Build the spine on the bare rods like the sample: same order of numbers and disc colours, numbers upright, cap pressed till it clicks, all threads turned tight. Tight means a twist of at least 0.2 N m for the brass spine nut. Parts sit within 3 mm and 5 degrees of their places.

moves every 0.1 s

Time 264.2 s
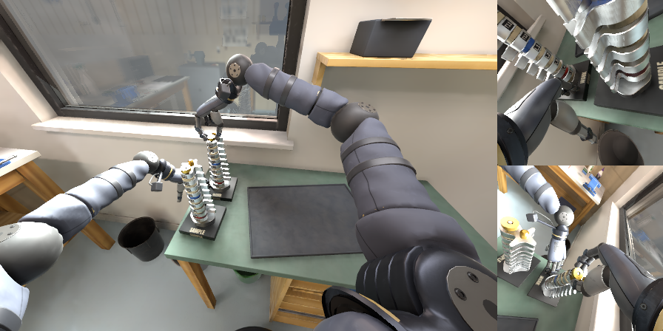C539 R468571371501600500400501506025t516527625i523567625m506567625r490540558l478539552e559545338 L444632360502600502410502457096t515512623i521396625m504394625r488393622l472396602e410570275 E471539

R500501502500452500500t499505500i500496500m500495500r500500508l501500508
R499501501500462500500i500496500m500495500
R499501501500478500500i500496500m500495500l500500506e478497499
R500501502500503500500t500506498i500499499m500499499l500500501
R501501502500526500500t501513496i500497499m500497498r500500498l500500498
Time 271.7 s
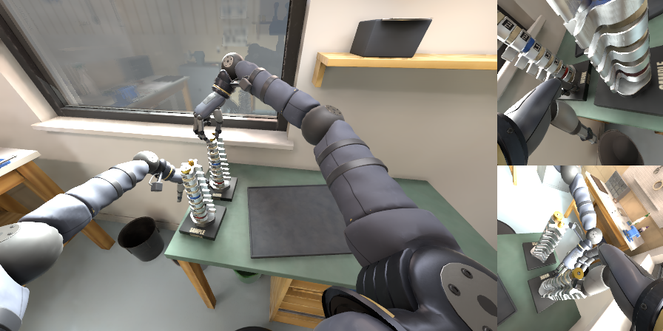C539 R468572371500600500415500448019t515530624i524564625m507565625r491540561l479539555e543546339 L444632360502600502410502457096t515512623i521396625m504394625r488393622l472396602e410570275 E471539

R500500501500515500500t501511497i499495499r499500497l501501498
R500501501501528500500t501512497l501501498
R501501501501541500500r500501497l500501498e540496497
R500500501500548500500
R500501501500549501500i499494498m499494498l500501498
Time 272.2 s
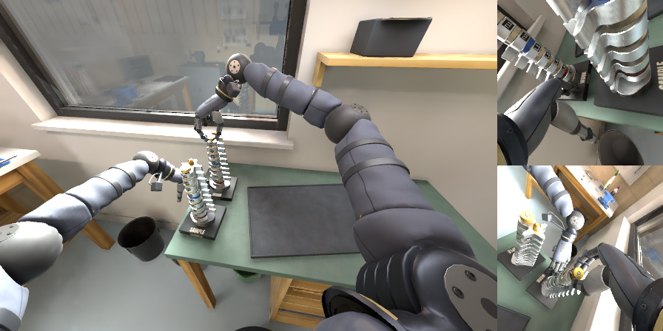C539 R468571371501600501400501503020t515530624i524565625m507565625r490541557l479541552e558545338 L444631360502600502410502457096t515512623i521396625m504393625r488393622l472396602e410570275 E471539

R500501501500547501500t502514496i499493498m499493498r499501499l500501499
R500500501500539501500t502516495i499492497m499492497e509483495
R499500501500528501500t501513496i499494498m500494497
R500500502499504500500t500505499i499498500m500498499r501500500
R500500502499481500500t500499500i500501500m500501500
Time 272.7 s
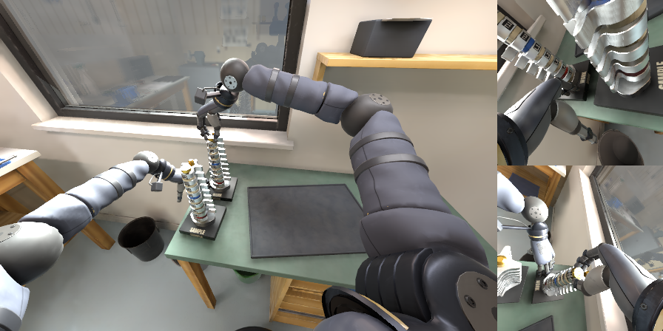C539 R468572371500600501418500557019t514530624i524564625m506565625r490541557l478542551e564540336 L444632360502600502410502457096t515512623i521396625m504393625r488393622l472396602e410570276 E471539

R500501502499465500500t500498500i500502500m500502500
R500501502500456500500t499497500i500503500m500504500
R500501502500451500500t500497500i500503500 Lm499500500
R500501502500449500500t500502500i500498500m501499500r499499505l500498504e463507506
R499502501500456500500t500505500i500495500m501496500r499499509l501497508
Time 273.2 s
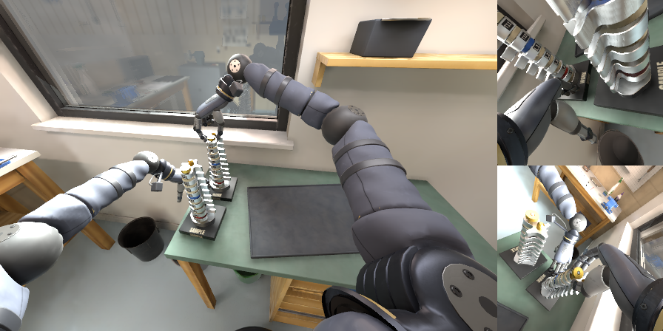C539 R468571371500600500401500487027t515526624i524568625m506569625r491541557l478542551e553546338 L444632360502600502410502457096t515512623i521396625m504394625r488393622l472396602e410570275 E471539

R499501501500468500500 Lm499499501
R500501501500491500500t500500499i500499500m500496500
R500501501500516500500t500506498i499498499m499499499
R501501502500535499500t501514496i499496498m499497498r500500498l500501498e535496497
R501501502500546500500t502519495i499493498m500495498r500500497
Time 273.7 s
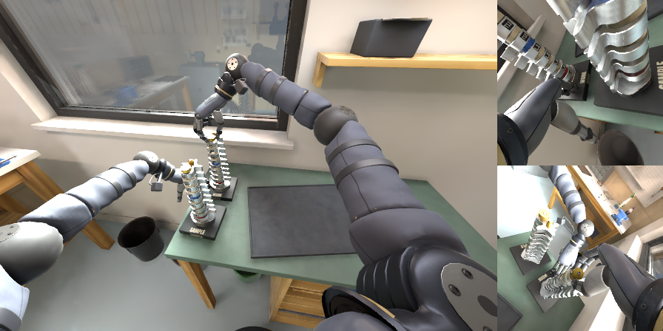C539 R468572371501600500403501477021t514529624i524565625m506565625r490540565l479539559e553546338 L444632360502600502410502457096t515512623i521396625m504394625r488393622l472396602e410570275 E471539

R500500501501549500500i499492498m500493498r500500497l501500497
R499500500500549501500t502515496i499491498r500500497l501500498
R499500501500543501500r500500497l501500498e513483494
R499500501500533501500r500500497l500500498
R499500501500514500500t501508498i499496499m500497499r500500499l500500499
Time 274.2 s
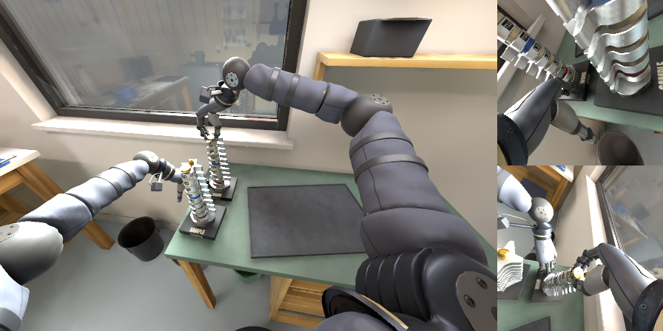C539 R468571371500600501414500550019t514530624i524565625m506565625r490540561l479540555e564539336 L444632360502600502410502457096t515512623i521396625m504394625r488393622l472396602e410570275 E471539

R500500502499489500500t500501500i500501500m500501500r500500502l500500501
R500501502499470500500t500499500i500502500m500502500r500500502
R500501502500459500500t500498500i500503500m500503500
R499501502500454499500t500497500i500503500m500503500
R499501502499450499500 Lm500499501
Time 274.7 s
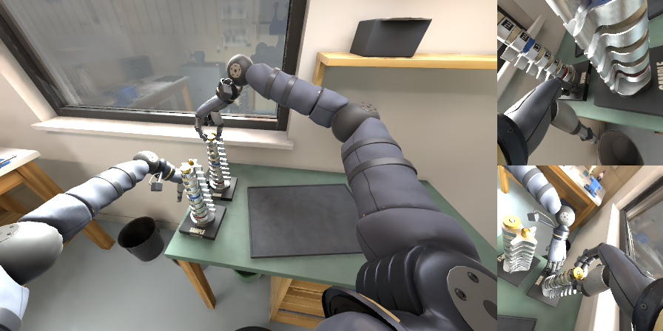C539 R468571371500600501401500513024t515528624i524568625m506568625r490540562l479539556e559545338 L444632360502600502410502457096t515512623i521396625m504394625r488393622l472396602e410570275 E471539

R499501502499452500500t500504500i499495500m500495500r500500504l500500504
R500502501500463501500m500495500
R500501501501481500500t500501500i500495500m500495500
R500501501501506500500t501506498i500498499m500499499
R501501502500527500500t501512496i499496498m500497498r500501498l500500498
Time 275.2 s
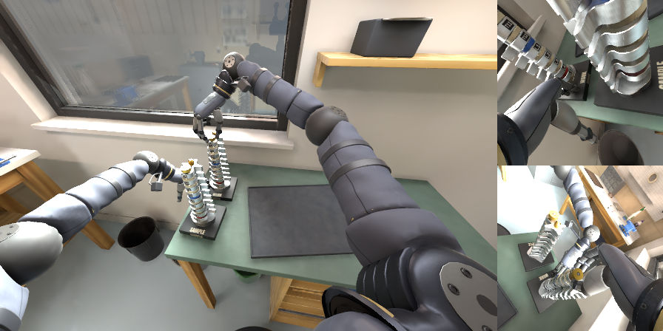C539 R468571371500600501411500455022t515527625i524564626m506564625r490540566l479539559e548547339 L444632360502600502410502457096t515512623i521396625m504393625r488393622l472396602e410570275 E471539

R502501502500542500500t502519495i499494498m500495498r500500497 Lm499500501
R500500501500549500500t502517495i499492498m500493497r500500497l501500497e538492494
R500500500500550501500r500500497
R499501500500546501500r500500497l501501498
R499500501500537501500r500500497l500500498e506485496
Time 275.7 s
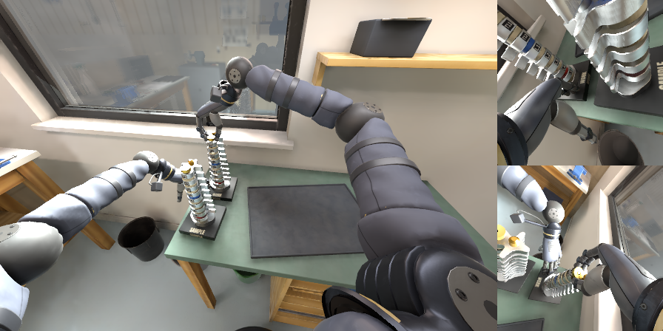C539 R468572371500600501409500541019t515531624i525565625m507565625r490540561l479540556e563543337 L444632360502600502410502457096t515512623i521396625m504394626r488393622l472396602e410570275 E471539

R499500501500523501500t501511497i498494498m500495498
R499500502499499500500t500503500i500498500m500499500r500500501l500500501
R500500502499477499500t500499500i500501500m500501500
R500501502500462499500t500498500i500503500m500503500
R500502502500455500500t500497500i500504500m500504500 Lm499499500
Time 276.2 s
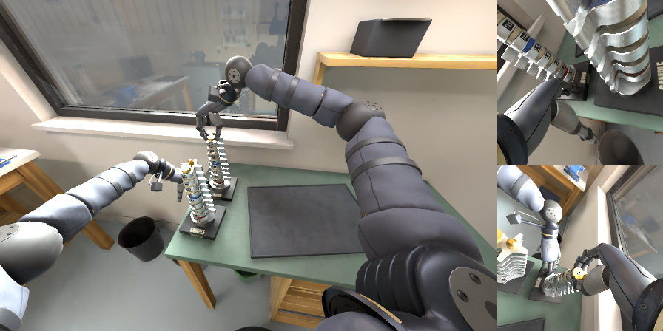C539 R468571371501600501407500537022t515529624i525566626m507566625r490540561l479540556e562544337 L444632360502600502410502457096t515512623i521396625m504394626r488393622l472396602e410570275 E471539

R500501502499451500500t500498500
R499501502499450500500t500504500i499496500m500497501r500500505l500499504e461504505
R499501501500458500500i499494500
R499501501501472500500m500495500
R500501501500496500500t500504499i500498499m500499499
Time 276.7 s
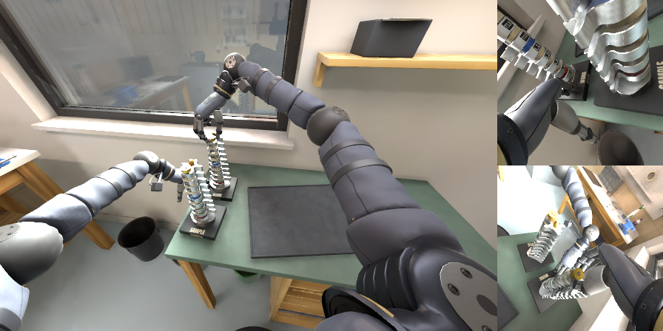C539 R468572371500600500412500453022t515528625i524565626m507566626r490540566l479539560e546547339 L444632360502600502410502457096t515512623i521396625m504393625r488393622l472396602e410570275 E471539

R501501502500520500500t500511497i499497498m500497498r500500498l500500498
R501501502501538500500t501517495i499494498m499495498r500500497l501500497e537497498
R500501501500547500500t502517495i499493498m499493498
R500501501500549500500i499492498m500493497r500500497l501501497
R499501501500548501500m500493497r500500497 Lm500499501
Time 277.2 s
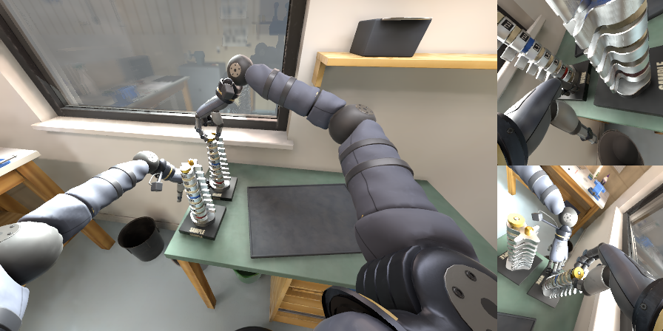C539 R468572371501600501402501517019t514531624i524565625m506565625r490540563l479539556e561545337 L444632360502600502410502457096t515512623i521396625m504394625r488393622l472396602e410570275 E471539

R499500501500541501500r500500497l500500498e512483494
R500500501500531501500t502514496i499493498m500494498l500500498
R499500502500509500500t501506498i499497499m500497499r500500499l500500499
R500500502499485500500t500499500i500501500m500501500r500500501l500500501
R500501502499467500500t500499500i500502500m500502500
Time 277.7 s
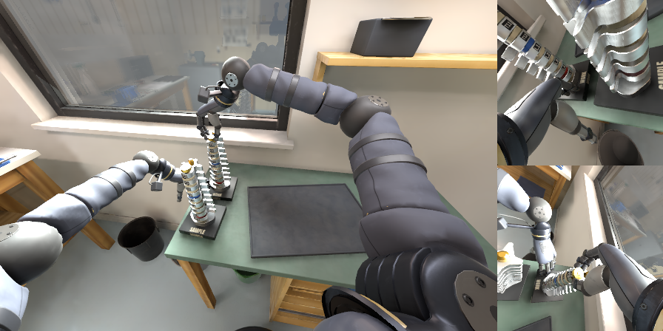C539 R468571371500600501412500548021t515529624i524565625m506566625r491540560l479540554e564541336 L444631360502600502410502457096t515512623i521396625m504393625r488393622l472396602e410570276 E471539

R500501502500458500500t500498500i500503500m500503500
R500501502500453500500t500497500i500503500m500503500r500500501
R500501502500449499500t500498500i500502500m500501500e465507506
R499502502500454500500t501504500i500496500m500496500r499500505l500499504
R499501501500465500500
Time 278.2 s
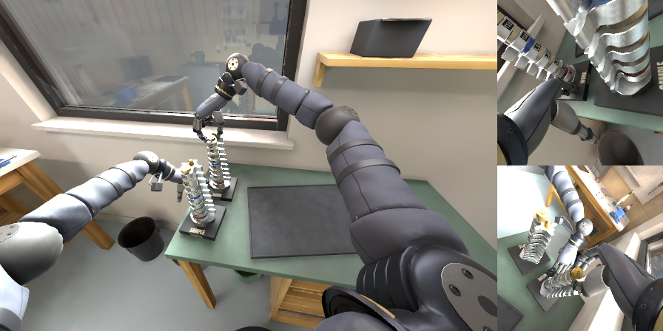C539 R468572371500600501406500466025t515527624i524568625m506568625r490540563l479539556e550547339 L444632360502600502410502457096t515512623i521396625m504394625r488393622l472396602e410570275 E471539

R500501501500486500500i499495500m500496500l500500503
R500501501500511500500t500503499i499499500m500499500 Lm499500501
R501501501500531500500t500511497i499497499m500498499r500501498l500501499e533496498
R501501501500544500500t501517495i499495498m500495497r500500497l501500497
R500500501500549500500t503516495i499493498m500493497l501501497
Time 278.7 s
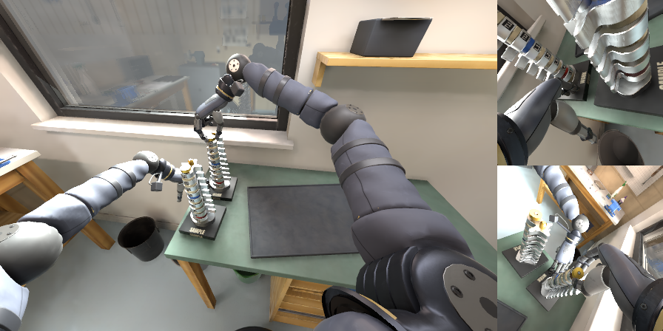C539 R468572371501600501400501492019t514531624i524565625m506565625r490540564l478539558e556545338 L444631360502600502410502457096t515512623i521396625m504394625r488393622l472396602e409570275 E471539

R499500501500549501500t503515495i499491497m500491497r500500497
R499500501500545501500r500500497l501501498
R499500501500535501500l500500498
R499500501500519500500t501509498i499495499m500495499r500500499l500500499
R500500501500494500500t500502500i500499500m500499500r500500501l500500501e499498500
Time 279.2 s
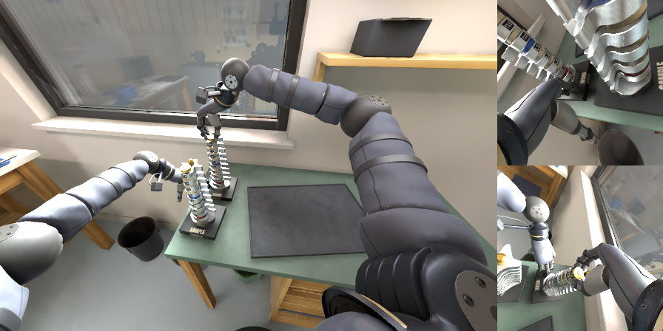C539 R468572371500600501418500557019t514530624i524564625m507565625r490540561l479540555e564540336 L444631360502600502410502457096t515512623i521396625m504394625r488393622l472396602e410570275 E471539

R500500501499473500500t500499500i500502500m500501500
R500501502499461500500t500498500i500503500m500503500
R500501502499454500500t500498500i500503500m500503500 Lm499499500
R500501502500450499500
R499501502500451500500t501503500i499496500m500495500r500500504l500499504
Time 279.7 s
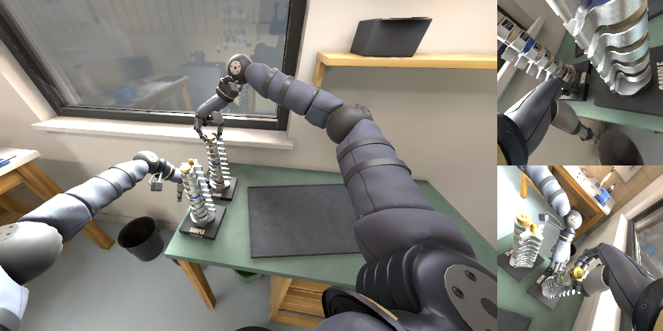C539 R468571371501600500401501489026t514527624i524568625m507568625r490540562l479540556e556546338 L444631360502600502410502457096t515512623i521396625m504394625r488393622l472396602e409570275 E471539

R499501501500461500500e464500502
R500502501500473500500t500501500i500495500
R500501501500486500500t500505499i500499500m500499499
Rt500512497i499497499m500496498r500500498l501500498
Rt501518495i499495498m499494497r500500497
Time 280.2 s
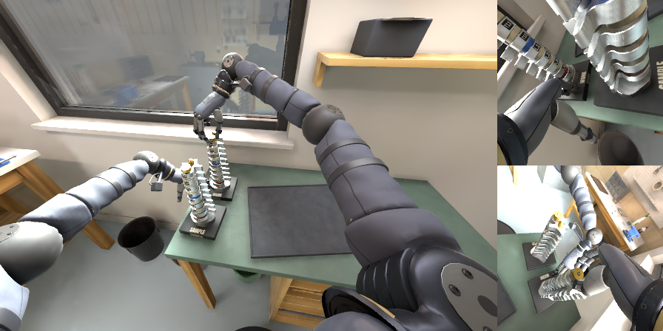C539 R468572371500600500415500448020t515529624i524565625m506564625r490540565l479539559e544546339 L444632360502600502410502457096t515512623i521396625m504393625r488393622l472396602e410570275 E471539

Rt501517495i499494498r500500497l501500497
R500500501t501517495i499493498m500492497r500500497
Rr500500497l501500498 Lm500499501
R500500501500508500500r500500497l501500498
R500500501500522500500
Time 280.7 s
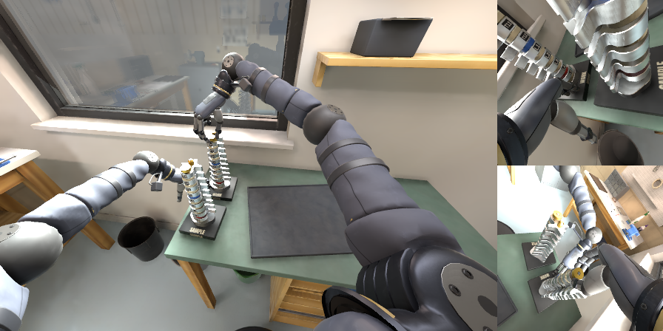C539 R468572371500600500412500452019t515530624i524564625m506564625r490540561l479539555e545546339 L444632360502600502410502457096t515512623i521396625m504393625r488393622l472396602e410570275 E471539

R500500501500535500500r500501497l500500498
R500500501500545500500e540491495
R500500501500549501500t501515495i499494498r500501498l500501498
R500500501500549501500
R500500501500544501500t501514496r500501498
